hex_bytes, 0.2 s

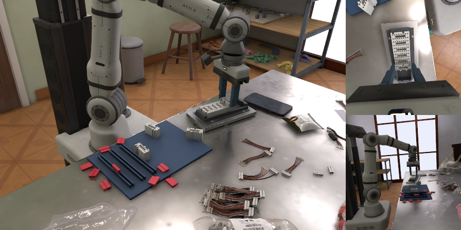R 174 465 852, 0 100 1, -50 -1 87, 43. Camera 1271, 1 52 85, 100 -1 0

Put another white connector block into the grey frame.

7FE801866800800800B21
